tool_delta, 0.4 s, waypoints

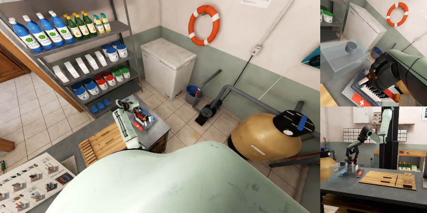R -229 780 507, 0 100 0, 54 0 84, 14, tips 18 40 148, 31 74 149, 7 71 149, -13 51 67. Base. Camera 940, 0 82 58, 100 0 0

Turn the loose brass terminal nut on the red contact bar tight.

R502501499500500576486t506519494i498490497m500493497r500500501 B500500500
